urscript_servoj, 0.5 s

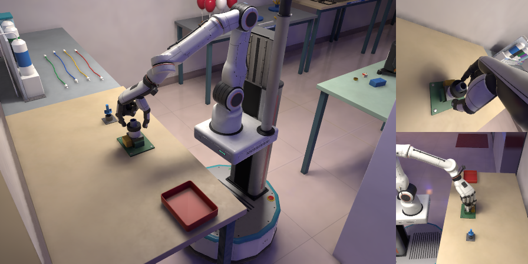R joints 4 -15 127 -48 51 49, 511 -105 104, 0 1 -100, 70 -72 0, 44, tips 22 21 176, 21 111 178, 9 62 105, -14 57 94, -30 56 84. Torso joints 404. Base. Camera 1058 938 866, -54 -62 -57, -76 65 1
servoj([0.0783, -0.2544, 2.2175, -0.8336, 0.8823, 0.8487])
rq_move(173)
set_thumb([0.022, 0.021, 0.176])
set_index([0.021, 0.111, 0.178])
set_middle([0.009, 0.062, 0.105])
set_ring([-0.014, 0.057, 0.094])
set_little([-0.030, 0.056, 0.084])
set_torso([0.404])
set_base([0.000, 0.000, 0.0000])

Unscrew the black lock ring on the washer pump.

servoj([-0.0615, 0.0252, 1.9375, -1.1248, 1.5969, 1.4371])
set_thumb([0.022, 0.022, 0.176])
set_little([-0.030, 0.055, 0.084])
